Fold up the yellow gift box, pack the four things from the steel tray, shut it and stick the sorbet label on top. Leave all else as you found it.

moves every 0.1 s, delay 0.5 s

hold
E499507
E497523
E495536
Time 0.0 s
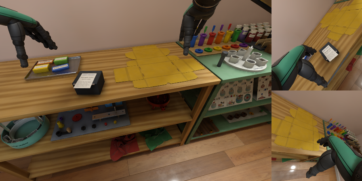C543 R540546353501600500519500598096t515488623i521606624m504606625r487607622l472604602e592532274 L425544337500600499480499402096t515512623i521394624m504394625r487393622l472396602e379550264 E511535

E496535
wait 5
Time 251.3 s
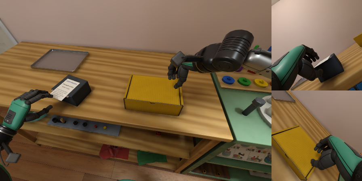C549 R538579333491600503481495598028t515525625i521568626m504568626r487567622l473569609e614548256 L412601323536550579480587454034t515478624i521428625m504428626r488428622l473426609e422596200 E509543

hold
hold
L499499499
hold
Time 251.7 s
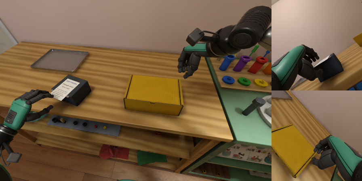C549 R542576336491600499481499598019t515530624i521563625m504565625r487567622l473569609e615547256 L412601323536550579480587454034t515478624i521428625m504428626r488428622l473426609e422596200 E509543

hold
hold
L503500506t500496500i500504500m500506499r500506500l500505500
L505501513
L506501517t500496500i500504500m500505500r500506500l500505500e491501509
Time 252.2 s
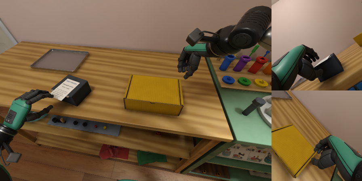C549 R542576336491600500481499598022t515528624i521565625m504565625r487567622l473569609e615547256 L412601322535550579480587454034t515478624i521428625m504428626r488428622l473426609e422596200 E509543

L506501516t500496500i500504500m500504500r500506500l500505500e490500507
L504500510i500504500m500504500r500506500
L502500504t500497500i500504500m500505500r500506500l500504500
L501499501t500497500i500504500m500504500r500506500l500504500
L501500501t500496500i500504500m500504500r500506500l500504500
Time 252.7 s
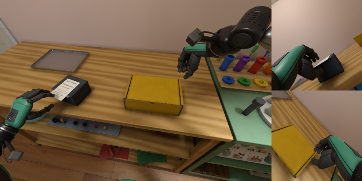C549 R542576336491600500481499598022t515528624i521565625m504565625r487567622l473569609e615547256 L413601326536550579480587454027t515475624i521432625m504433625r488433622l473430609e421597203 E509543

L501500502i500504500m500505500r500506499l500504500
Lt500496500i500504500r500506499l500504500
L500499501t500496500i500504500m500505500r500505500l500504500
L500500501t500496500i500505500m500505500r500503500l500504500
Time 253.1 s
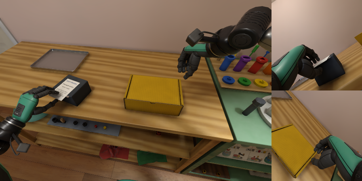C549 R542576336491600499481499598022t515528624i521565625m504565625r487567622l473569609e615547256 L415601329536550579480587454019t515471624i521436625m504438625r488440622l473435609e419597204 E509543

Lt500496500i500505500m500505500l500504500
Lt500496500i500505500m500504500l500504500
Lt500495500i500505500m500500499l500504500
Lt500494500m500500499
